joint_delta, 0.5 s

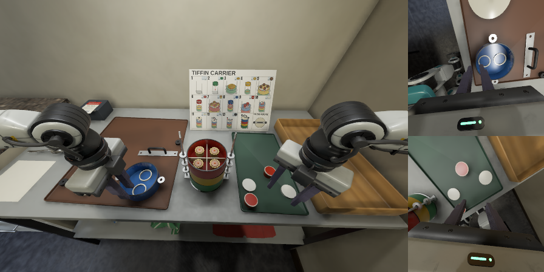R joints 105 63 -106 136 -87 84 -64, 318 -234 101, 0 0 -100, -71 -71 0, 60. L joints 112 62 -115 134 -86 79 -24, 327 235 93, 0 0 -100, 100 -6 0, 22. Torso joints 381. Base. Head 0 45. Camera 151 0 502, 71 0 -71, 0 -100 0

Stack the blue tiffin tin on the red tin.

L431487468491415450519500 B500500500
